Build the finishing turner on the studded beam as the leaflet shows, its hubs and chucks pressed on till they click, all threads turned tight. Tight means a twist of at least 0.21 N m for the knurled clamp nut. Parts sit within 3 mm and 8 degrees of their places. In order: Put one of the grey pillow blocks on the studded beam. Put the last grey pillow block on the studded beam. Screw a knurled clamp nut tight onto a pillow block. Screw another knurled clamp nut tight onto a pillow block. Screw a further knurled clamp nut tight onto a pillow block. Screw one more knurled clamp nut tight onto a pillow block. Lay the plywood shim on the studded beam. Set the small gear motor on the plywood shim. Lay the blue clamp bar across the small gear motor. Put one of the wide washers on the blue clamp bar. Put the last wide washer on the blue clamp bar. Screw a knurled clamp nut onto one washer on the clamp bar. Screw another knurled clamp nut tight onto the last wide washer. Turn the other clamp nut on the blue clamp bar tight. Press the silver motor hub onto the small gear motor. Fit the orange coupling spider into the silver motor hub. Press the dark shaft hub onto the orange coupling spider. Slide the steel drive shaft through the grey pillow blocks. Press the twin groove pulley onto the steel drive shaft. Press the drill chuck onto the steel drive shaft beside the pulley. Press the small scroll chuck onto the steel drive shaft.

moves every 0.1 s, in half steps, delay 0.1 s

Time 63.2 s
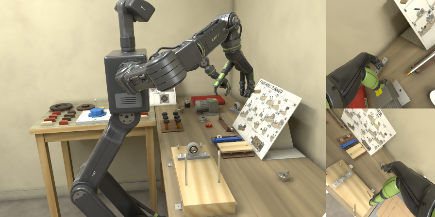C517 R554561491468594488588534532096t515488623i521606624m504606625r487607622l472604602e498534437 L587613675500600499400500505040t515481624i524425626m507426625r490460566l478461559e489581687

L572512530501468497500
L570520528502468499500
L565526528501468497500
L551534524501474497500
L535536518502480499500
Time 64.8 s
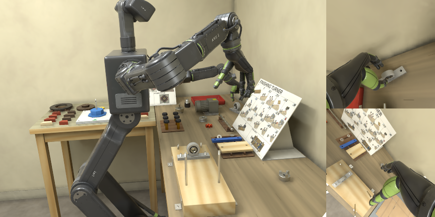C517 R554561491468594488589534532096t515488623i521606624m504606625r487607622l472604602e498534437 L612626686501600499406501465040t515481624i524425626m507426625r490460566l478461559e514584669

L499522498
L499520498
L497514499
L496508499
hold
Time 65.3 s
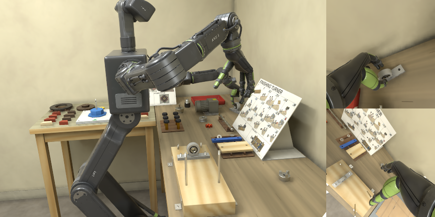C517 R554561491468594488588534532096t515488623i521606624m504606625r487607622l472604602e498534437 L613632686501600499406500465040t515481624i524425626m507426625r490460566l478461559e514586668

hold
Lt500495500i500506500m500505500
hold
Lt500495500i500506500m500505500
Lt500495500i500506500m500505500
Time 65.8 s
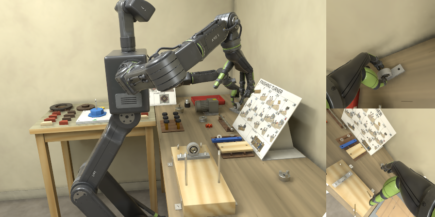C517 R554561491468594488589534532096t515488623i521606624m504606625r487607622l472604602e498534437 L613632686501600499406501465031t515477624i524431626m507430625r490460566l478461559e514586668

Lt500496500i500506500m500505500
Lt500496500i500506500m500505500
Lt500495500i500506500m500505500
Lt500495500i500502500m500505500
Lt500495500m500505500
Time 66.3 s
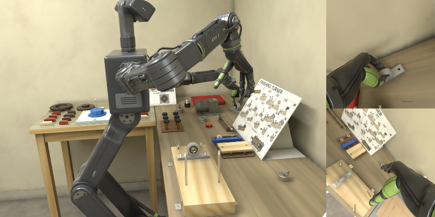C517 R554561491468594488588534532096t515488623i521606624m504606625r487607622l472604602e498534437 L613632686501600499406501465017t515470625i524439626m507438625r490460566l478461559e514586668

Lt500499499i499503499m500501499
Lt501493498i499507498m499504498r500500499l501500499
Lt501486495i498510497m499507496r500500497l501500497
Lt502481493i498511496m499509496
L497490499t502481494r500500497l501500497
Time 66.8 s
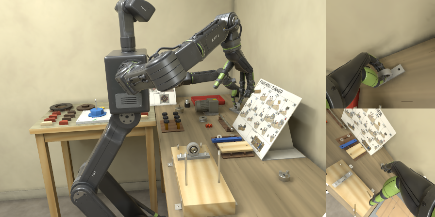C517 R554561491468594488588534532096t515488623i521606624m504606625r487607622l472604602e498534437 L613632686501600499406501465013t515468624i524440626m506440625r490460564l479461557e514586668

L497480499m500508497r500500497
L493460492499504498500l500500498
L487442479500508500500t502482494r500500497l500500498
L474434458500514500500
L462436441500522500500r500499497l500499498e470494530
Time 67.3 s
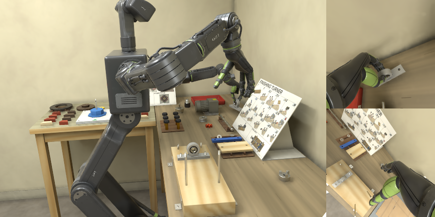C517 R554561491468594488588534532096t515488623i521606624m504606625r487607622l472604602e498534437 L611623683501600499405501469013t515468624i523440625m506440625r490460560l479461554e512585670

L454448426500528500500e465496530
L449458418500532500500
L448466414498532501500i499510497r500499498l500499499
L448472414498532501500
L447476412499532503500
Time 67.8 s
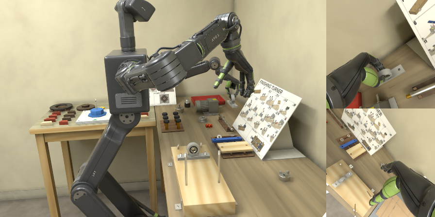C517 R554561491468594488588534532096t515488623i521606624m504606625r487607622l472604602e498534437 L598612662502600500400501496013t515468624i524440626m506440625r490459557l478459552e502585678

L445478412501532502500r499499499l500499499
L445480410500532500500
L445482410498532501500
L447484410498532501500
L446486408498532501500
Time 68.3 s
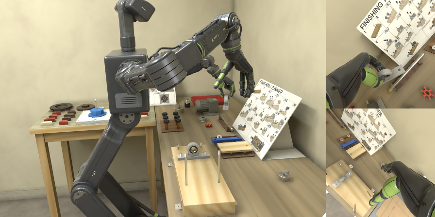C517 R554561491468594488588534532096t515488623i521606624m504606625r487607622l472604602e498534437 L583607637501600500403501526013t515468624i524440626m506440625r490458556l478458551e498586680

L446488408499532503500
L445488410501532502500
L445488412500532500500
L447492412498532501500
L447492412498530501500
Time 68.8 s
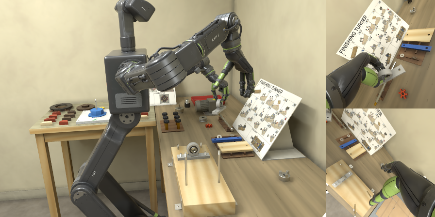C517 R554561490468594488588534532096t515488623i521606624m504606625r487607622l472604602e498534437 L568605613501600500415501553013t515468624i524440626m506440625r490458556l478458551e500588677

L445492412498530501500
L446494414500530500500
L445494412500532500500
L445496410500532500500
L445496410498532501500
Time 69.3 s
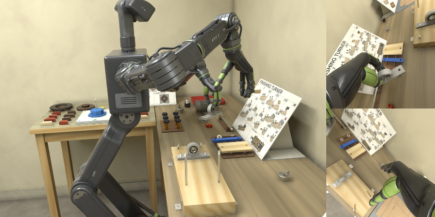C517 R554561490468594488588534532096t515488623i521606624m504606625r487607622l472604602e498534437 L554605588501600500435500576013t515468624i524440626m506440625r490458556l478458551e508592668

L445498412499532503500
L446498414500532500500
L445500410500532500500
L445502410500532500500
L445504412498530501500
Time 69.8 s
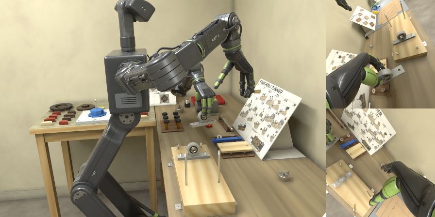C517 R554562490468594488588534532096t515488623i521606624m504606625r487607622l472604602e498534437 L538606561500600501464500593013t515468624i524440626m506440625r490458556l478458551e521597647

L446506414498530501500
L446510416498530501500
L450512421497528499500
L456514434500522500500
L465516448500516500500
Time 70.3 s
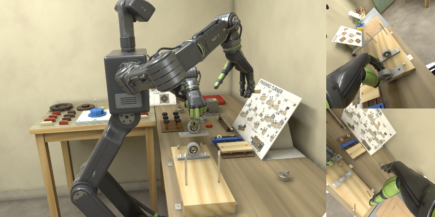C517 R554562490468594489588534532096t515488623i521606624m504606625r487607622l472604602e498534437 L526609540500600500487500599013t515468624i524440626m506439625r490458556l478458551e525599631

L478514469
L488510487
L494504495
L498498501498502501500
hold
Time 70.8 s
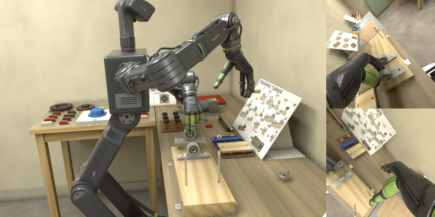C517 R554561490468594489588534532096t515488623i521606624m504606625r487607622l472604602e498534437 L522613534500600500493500600013t515468624i524440626m506440625r490458556l478458551e525600624

hold
L496496501
hold
L496498501499498498500
L497502503499494498500
L497506503500494500500
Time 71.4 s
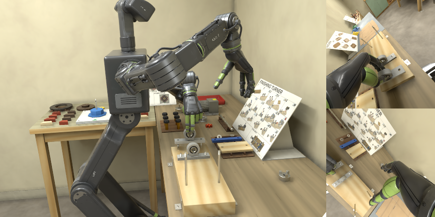C517 R554562490468594489588534532096t515488623i521606624m504606625r487607622l472604602e498534437 L522613534500600500493500600013t515468624i524440626m506440625r490458556l478458551e524601624

L497508503500496500500
L496508501
L498508501
L499508503
L499506503
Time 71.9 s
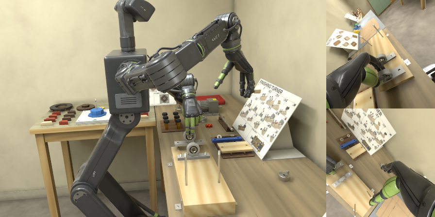C517 R554562490468594489588534532096t515488623i521606624m504606625r487607622l472604602e498534437 L521616534500600500489500599013t515468624i524440626m506439625r490458556l478458551e523602625

L499506503
L497508503
L496508501
L498506501
L499506503
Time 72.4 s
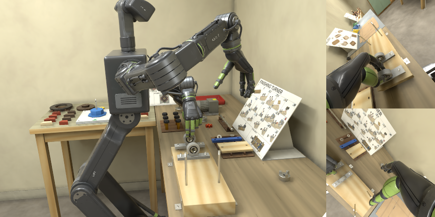C517 R554562490468594489588534532096t515488623i521606624m504606625r487607622l472604602e498534437 L521619534500600500489500599013t515468624i524440626m506439625r490458556l478458551e522604626

L499506503
L498504501
Lt503483494m499509495r500499500
hold
hold
Lt502491497i499505498m500504498
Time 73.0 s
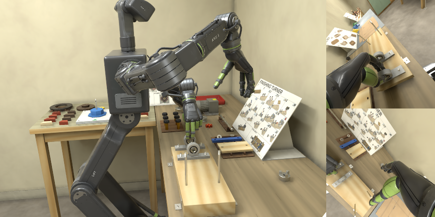C517 R554562490468594489588534532096t515488623i521606624m504606625r487607622l472604602e498534437 L522621534500600500489500599013t515468624i524441626m506440625r490457556l478458551e521604626

L497498503t500499500i500499500m500500501r500501500
Lt500502500i500497500m500498500
Lt500504500i500496500m500496500
Lt500510500i500488500m500489500r500501502l500501501
Lt500511500i500487500m500488500r500501506l501503503
Lt500507500r500500505l500501503
Lr500501503l501502504
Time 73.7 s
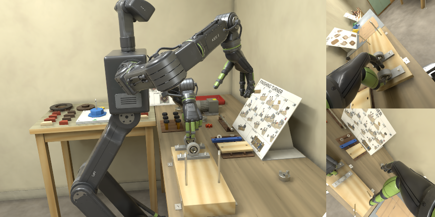C517 R554562490468594489589534532096t515488623i521606624m504606625r487607622l472604602e498534437 L521621534500600500489500599034t514478624i524429626m506429625r490459558l478459552e521604626

Lr500500502l501501505
Lt501500500i499500500r500500502
Lr500500502l500499503
Lr500500502l500500502
Lr500500502
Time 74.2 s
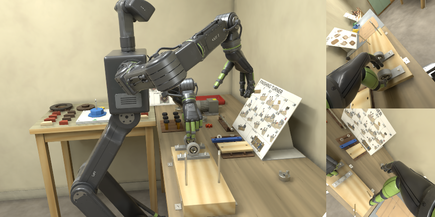C517 R554562490468594489588534532096t515488623i521606624m504606625r487607622l472604602e498534437 L521621534500600500489500599040t515481624i523425626m506426625r490459564l479461559e521604627

Lr500500502
L498496501
L498494501
L499482503
L497466503
L496460501
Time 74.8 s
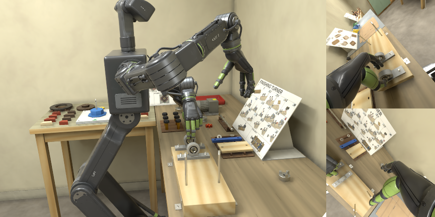C517 R554562490468594489588534532096t515488623i521606624m504606625r487607622l472604602e498534437 L521617534500600500489500599040t515481624i523425626m506426625r490459566l479461560e523603626

L498464501
L499476503
hold
hold
hold
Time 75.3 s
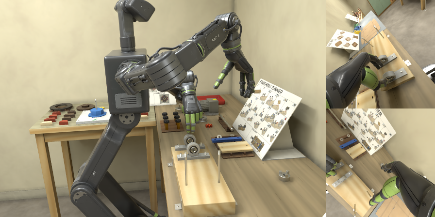C517 R554562490468594489588534532096t515488623i521606624m504606625r487607622l472604602e498534437 L521612534500600500489500599040t515481624i523425626m506426625r490459566l479461560e525601624

hold
hold
L499498503
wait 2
Le513484507
Le529456520
Le539436525
Le539428525
Le536424522
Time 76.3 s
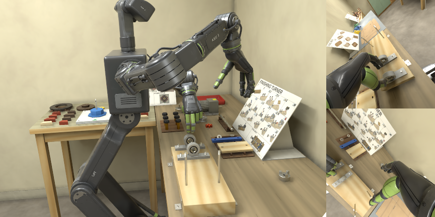C517 R554561490468594489589534532096t515488623i521606624m504606625r487607622l472604602e498534437 L521612534500600500489500599040t515481624i523425626m506426625r490459566l479461560e530592627

Le533420517
Le527420512
Le523418507
L499498503e520414504
Le515418502
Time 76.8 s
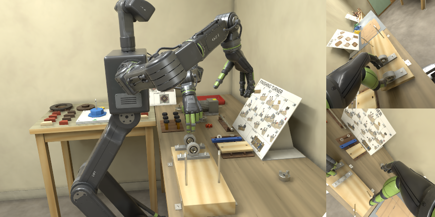C517 R554561490468594489589534532096t515488623i521606624m504606625r487607622l472604602e498534437 L521612534500600500489500599040t515481624i523425626m506426625r490459566l479461560e538570632

Le510418493
Re500500500 L497498503500502500500e507414487
Le502424487
L499496503
hold
